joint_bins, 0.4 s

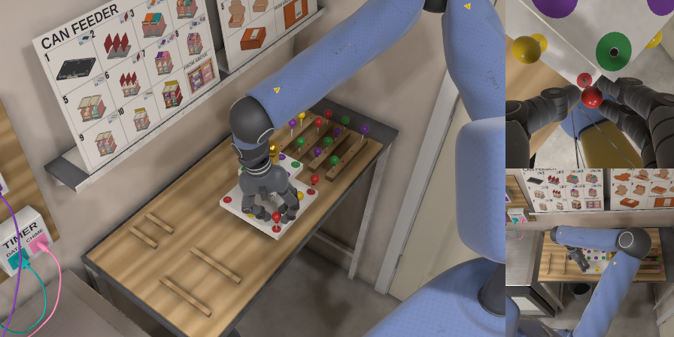R joints 122 5 -115 116 -71 25 -54, 580 44 141, -2 -24 -97, -36 -90 23, 18, tips 0 -21 176, 15 17 178, -15 21 178. Torso joints 680. Base. Camera -127 400 1091, 65 -27 -71, -38 -93 1

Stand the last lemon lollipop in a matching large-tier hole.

133 127 129 127 129 134 127 47 128 126 128 128 132 128 128 129 128 129 128 128 128
